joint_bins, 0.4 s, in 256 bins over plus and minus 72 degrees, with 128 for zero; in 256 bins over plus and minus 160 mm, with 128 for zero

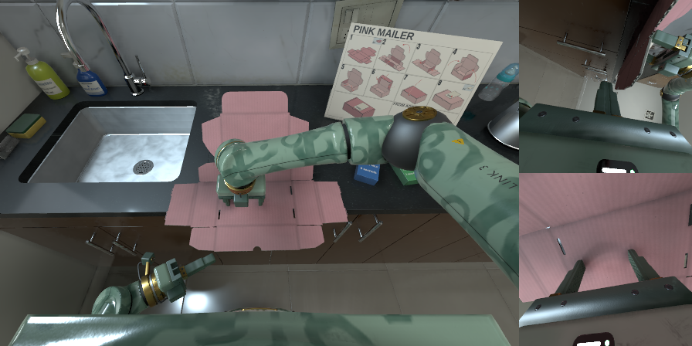R joints 81 3 -106 89 93 -87 117, 408 42 876, 13 0 -99, 1 -100 0, 78. L joints -30 17 -3 105 124 -59 -4, 266 127 828, 51 -85 -17, 9 -15 98, 0. Torso joints 378. Base. Head 0 54. Camera 124 0 1405, 58 0 -81, 0 -100 0

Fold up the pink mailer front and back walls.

128 128 128 128 128 128 128 181 132 133 120 145 102 138 155 0 128 128 128 128 128 128
